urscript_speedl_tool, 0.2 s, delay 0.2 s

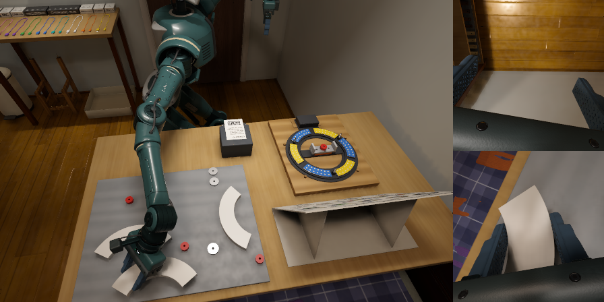R -245 740 190, -45 79 -42, -69 0 73, 49. L 192 526 1228, 0 100 0, 6 0 100, 110. Base. Camera 792, 1 76 65, 100 -1 0

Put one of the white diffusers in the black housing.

speedl(in_tool([-0.098, -0.021, -0.188, 0.37, -0.01, -0.48]), a=5) # right
rq_move(164) # right
speedl(in_tool([0.000, 0.000, 0.000, 0.00, 0.00, 0.00]), a=5) # left
rq_move(0) # left
set_base([0.000, 0.000, 0.00])
